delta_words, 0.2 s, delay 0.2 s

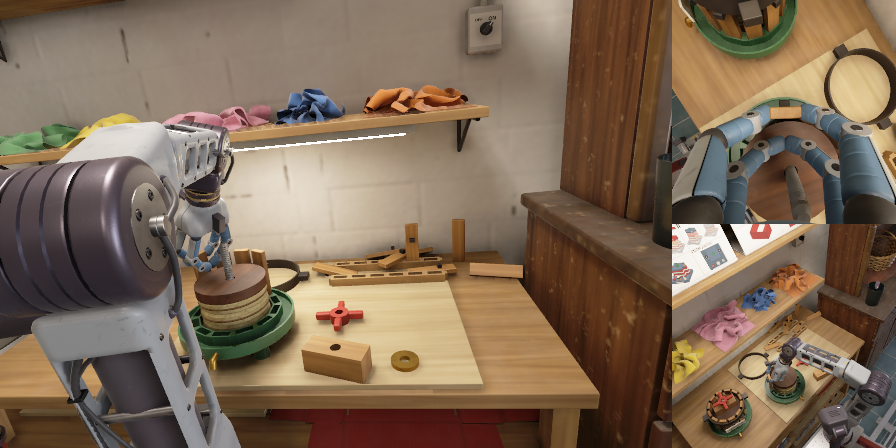R -297 281 727, -29 90 32, 60 -9 79, 26, tips 18 -19 147, 18 23 147, -18 6 142, -18 -5 142. Base. Camera 458, -3 31 95, 99 11 0

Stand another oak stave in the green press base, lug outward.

R right 1 down 9 away 1 close 15t500518492i500473489m500490495r500511495
